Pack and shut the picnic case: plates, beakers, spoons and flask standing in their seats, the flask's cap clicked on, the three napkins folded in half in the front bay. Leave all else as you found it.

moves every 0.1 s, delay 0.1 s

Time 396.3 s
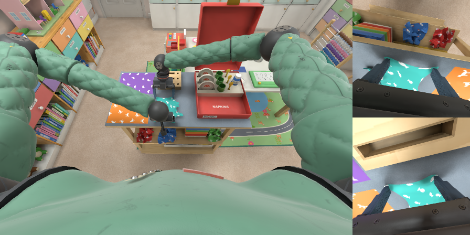C561 R483676382500595468600500499102e595577364 L485676341502595532400500506097e372575348 E500560

R502506504 L499508493498498500500
R502506505502500500503 L499508492498498500503
R502506505
R502506505 L500508493498499500504
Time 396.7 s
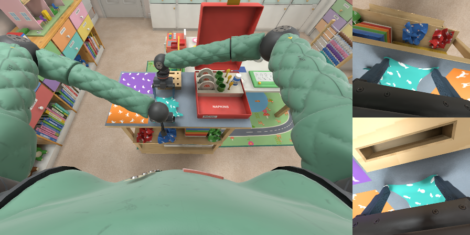C561 R483676383500595468600500499105e595577364 L485676341501595533400500504099e372575348 E500560

R502507505 L500508492
R503507506502500500503 L500508492497499500504
R503507506 L499508493
R503507506 L499508493498499500503
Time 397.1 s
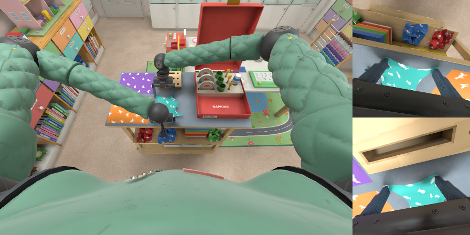C561 R483676384500595468600500499106e595577365 L485676340501595533400500503103e372576348 E500560

R503507505 L499508492498498500500
R503507505
hold
L500508493
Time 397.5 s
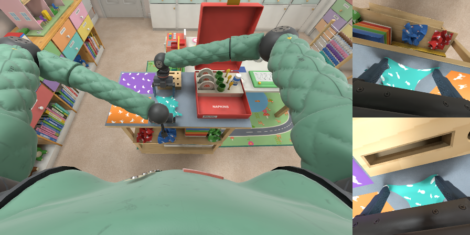C561 R483676385500595468600500499106e595577365 L485676339501594533400500502104e372576348 E500560

hold
hold
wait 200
L500508495
R503506502502499500490 L500508496497500500497
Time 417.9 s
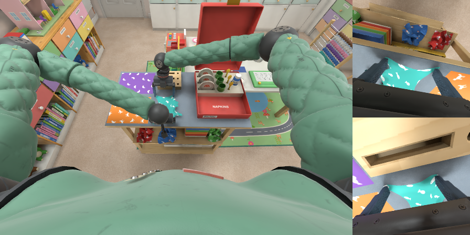C561 R483676385500595468600500499106e595577365 L485676339500594533400500502104e372577348 E500560

R503506501502499500490 L500508497
R503506500501500500497 L500507498
R503505499
R503505498 L500507499
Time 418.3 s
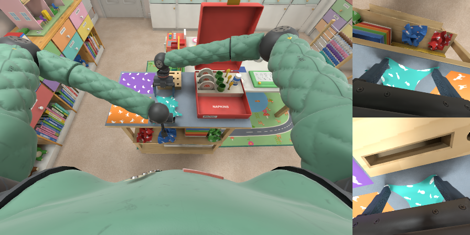C561 R484676385500595468600500499102e595577364 L485676339500595532400500502101e372576348 E500560

R502505497 L500506500
R502505497501499500490 L501506501499500500497
R502504497501499500497 L501506501
R502504497 L501505501
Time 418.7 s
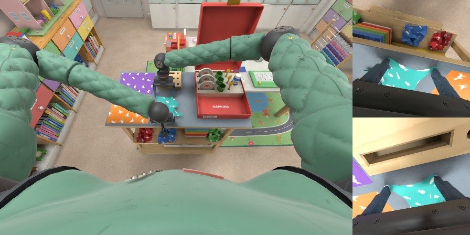C561 R484676384500595468600500499102e595577364 L485676339501595531400500502097e372576348 E500560

R503504497e498502500 L500505501
R502503497 L500505502
R502502497 L501504501
R502501498 L501502501
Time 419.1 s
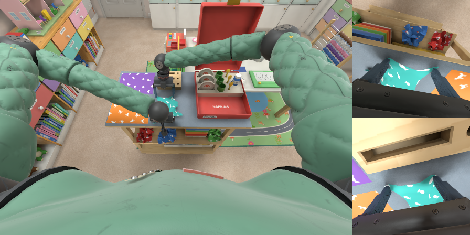C561 R484676383500595469600500499099e596576364 L485676340501595530400500502097e372576347 E500560

R502500498
R501499498 L501500500
R501498499 L501499499
R501496499 L501497499
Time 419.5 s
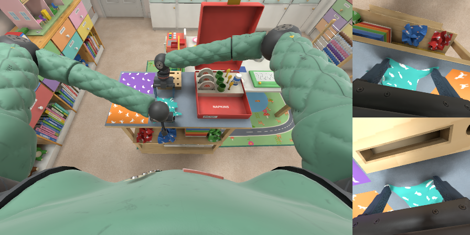C561 R484675382500595469600500499099e596575364 L485675340500595530400500502098e372575347 E500560

R501492499 L501493498
R501489498 L501489498
R501484498 L500485499
R501482499 L500482500
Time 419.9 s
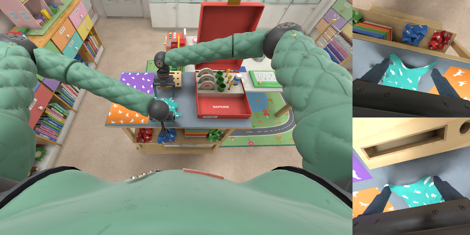C561 R484672382500595469600500500099e597574363 L485672339501595530400500502098e371574347 E500560

R500483500e498494502 L501483499e499488501
R500486499e498495502 L501487499e499489501
R501492499 L501493499
hold
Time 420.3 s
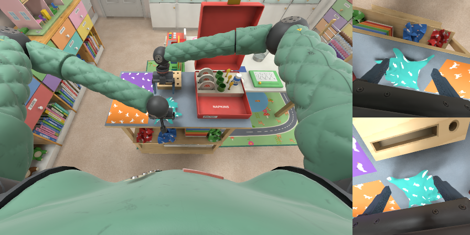C561 R484666382500595469600500500099e598570364 L485666339501595530400500502098e371569347 E500560

hold
hold
L501500505500500500488
L502501512501500500464
L502503520
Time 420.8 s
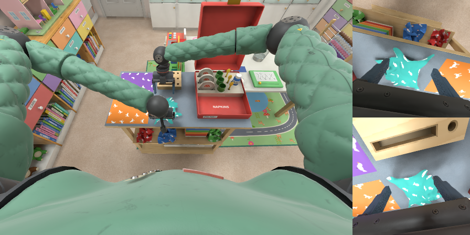C561 R484666382500595469600500500099e598570364 L485666340501595530400500502092e371569347 E500560

L503504524500499500468
L503504526500499500500
L503503525500500500489
L502505518
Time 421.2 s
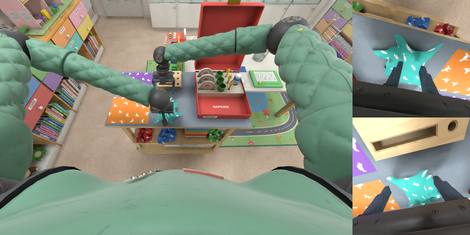C561 R484666382500595469600500500099e598570364 L486668350500595531400500501039e371568348 E500560

L502507511
L501509505
L501510502
L500509501
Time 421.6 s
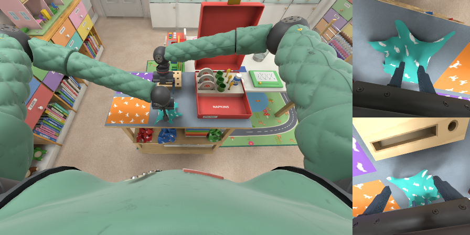C561 R484666382500595469600500500099e598570364 L486671356501595531400500501030e371568348 E500560

L499507502
L498503505e501498501
L498501507
L498499508
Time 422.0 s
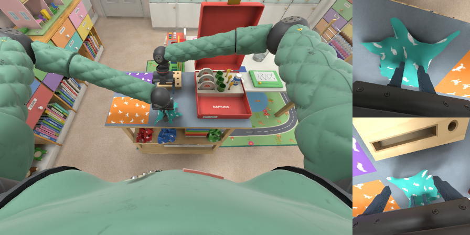C561 R484666382500595469600500500099e598570364 L485675358501595531400500501030e372569348 E500560

L498499507
L498498507
L498498506
L499498504
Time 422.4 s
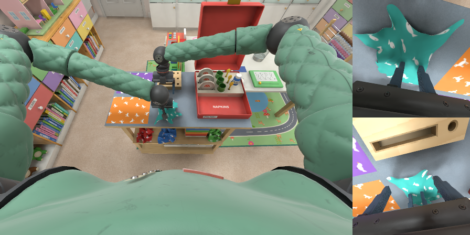C561 R484666382500595469600500500099e598570364 L484675361501595531400500501030e371568347 E500560

L500499501
hold
hold
R506498499 L497494499
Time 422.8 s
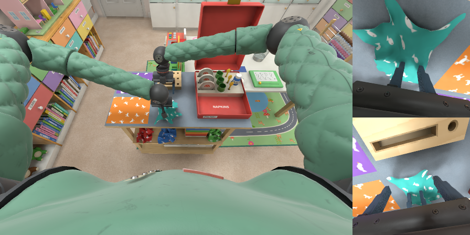C561 R484666382500595469600500500099e598570364 L484675363501595531400500501030e370568347 E500560

R512498499 L493490499
R519498499 L490488497500499500500
R525498498 L489488495499497500505
R530498498e522498493 L492491495497493498500
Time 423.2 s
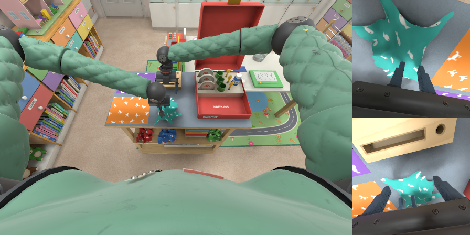C561 R490666382500595469600500500099e602569363 L480671362500595530400501500030e367566345 E500560

R533498497500501500500e524497492 L497496495495489496509
R530498493500502500500e522499492 L499499495494487495500
R523499489500504500495 L499499495494486494505
R514499490501508500500 L499498496494486494500
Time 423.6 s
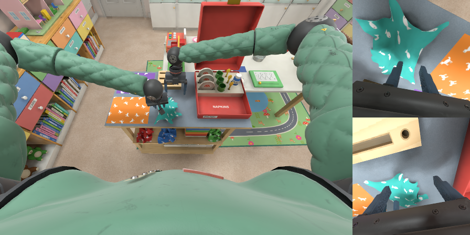C561 R502665380499595469600500497099e613567359 L478670360502597524402506484044e362566342 E500560

R507500492501512499490 L499499495494487494504
R503500491500514499500 L499500495494487495500
R502500491500515500496 L499500494493486495504
R502500491501515500500e508502496 L500499494493487494500
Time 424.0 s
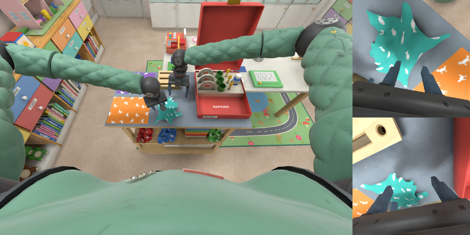C561 R505666377495595470598499480085e620568356 L478670359506599515408511463052e358569338 E500560

R501500490501515499495 L500499494494487494505
R500500489501515499500 L499499494494487494500e494505493
R499500488501514500495 L500499494494486495504
R500500489501514500500 L500499495494486495500
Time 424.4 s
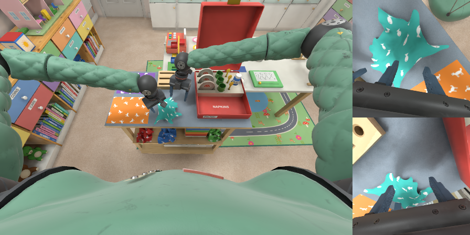C561 R505666373489596474591499458075e624568354 L477670357513599508418515444061e354572335 E500560

R499501489500514500495 L500499495494487494505
R499501488500515500500 L500499494493487494500
R499500488501515500496 L499499495493487495504
R500500488501515499500e503502498 L500499495494487494500
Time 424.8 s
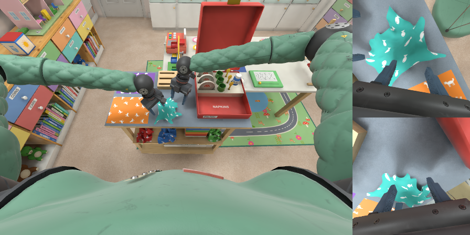C561 R505667368484596477580499440066e628569352 L477670355520598501432514428070e350574330 E500560

R499500488501514499495e501502499 L501500494494487494504
R499500488501514500500e502503498 L500499495494486495500
R500501488500515500495 L500499495494486495505
R500501489500515500500 L500499495494487494500
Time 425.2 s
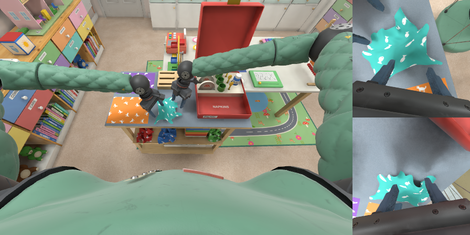C561 R504668363480596483565499424056e630569351 L477670353528596497450512414079e346577326 E500560

R500501488501514500496 L500499495494487494504
R499500488501514500500 L500498495493486494500
R499500489501514499495 L501499495493487495504
R500500489501514499500 L501499496494487495500
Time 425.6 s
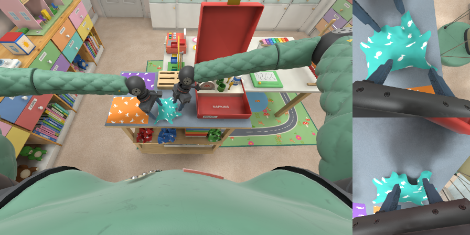C561 R503668359478597488547500412047e633571349 L476670351537593494468507405087e342580320 E500560

R500500489500513500500 L501499496495488495500e494504492
R500500491500510500500 L501498496496490496500e495502494
R501500494501507500500 L500498497497493497500
hold
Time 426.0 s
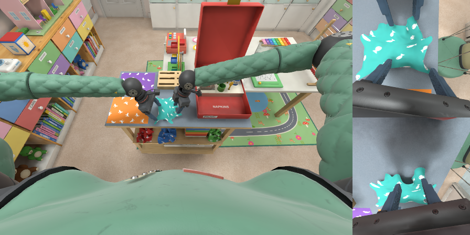C561 R503669355477597492532500405047e634573348 L476670350544590494484501401087e339582316 E500560

R501499499500501500500 L501499499499499500503
L502499499500500500500
hold
hold
